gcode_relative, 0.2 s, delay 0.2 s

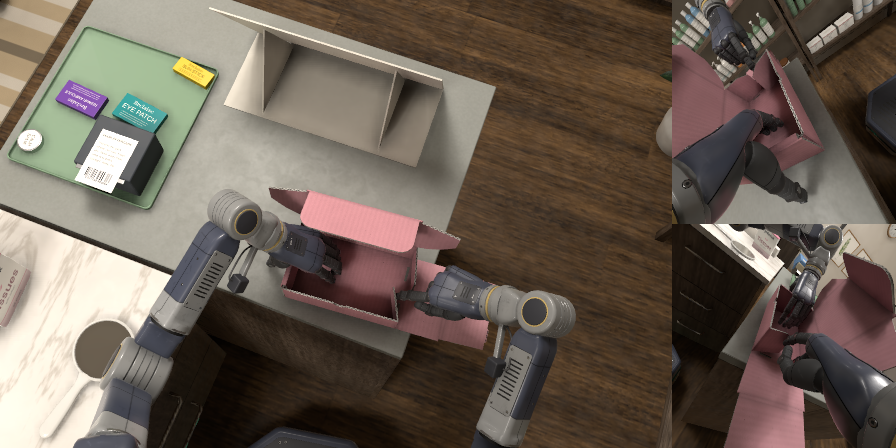R 479 -187 934, 5 17 -98, 26 95 18, 0, tips 32 78 94, 29 111 121, 5 40 64, -10 38 58, -22 38 54. L 509 63 905, 3 6 -100, 2 100 6, 96, tips 15 12 123, 21 -106 124, 4 -107 125, -12 -106 122, -28 -105 102. Base. Camera 190 -58 2096, 33 6 -94, 19 -98 0

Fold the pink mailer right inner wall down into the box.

T1 G91 G1 X-4.3 Y-38.9 Z7.3 A-0.5 B0.4 C-0.3 S0.0
T2 G91 G1 X-0.6 Y0.4 Z0.2
